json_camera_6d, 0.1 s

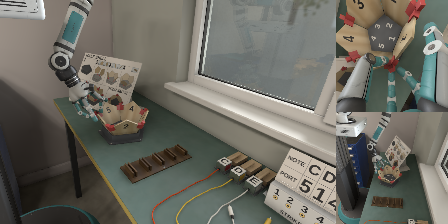R -324 4 920, 43 80 42, -90 41 14, 28, tips 0 -25 146, 101 -33 138, 11 17 146, -12 16 147, -102 -33 138. Base. Camera 486, 7 -91 -40
{"arm": {"position": [-0.324, 0.004, 0.920], "rotation": [0.063, 0.437, -0.897, -0.901, 0.412, 0.137], "gripper": 0.028, "thumb": [0.000, -0.025, 0.146], "index": [0.101, -0.033, 0.138], "middle": [0.011, 0.017, 0.146], "ring": [-0.012, 0.016, 0.147], "little": [-0.102, -0.033, 0.138]}, "base": [0.000, 0.000, 0.000]}

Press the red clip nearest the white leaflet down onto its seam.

{"arm": {"position": [-0.324, 0.005, 0.920], "rotation": [0.063, 0.437, -0.897, -0.901, 0.412, 0.137], "gripper": 0.027, "thumb": [0.000, -0.022, 0.146], "index": [0.110, -0.036, 0.131], "middle": [0.012, 0.017, 0.146], "ring": [-0.013, 0.018, 0.147], "little": [-0.112, -0.036, 0.129]}, "base": [0.000, 0.000, 0.000]}
